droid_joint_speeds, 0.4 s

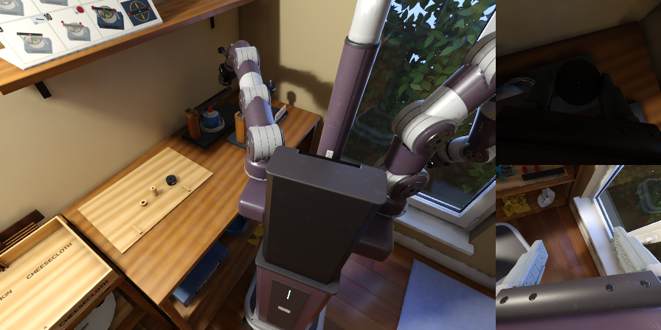R joints 58 -6 25 137 66 48 -3, 299 -279 251, 56 38 -73, 80 -46 38, 94. L joints 33 68 -15 60 -18 34 -151, 616 593 234, 38 45 -81, 77 -64 1, 58. Torso joints 732. Base. Camera -496 14 848, 65 27 -71, 37 -93 -2

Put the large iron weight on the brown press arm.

[0.00, 0.00, 0.00, 0.00, 0.00, 0.00, 0.00, 0.00, 0.00, 0.02, 0.02, 0.01, -0.03, -0.05, 0.04, 0.49, 0.000, 0.000, 0.000, 0.000]
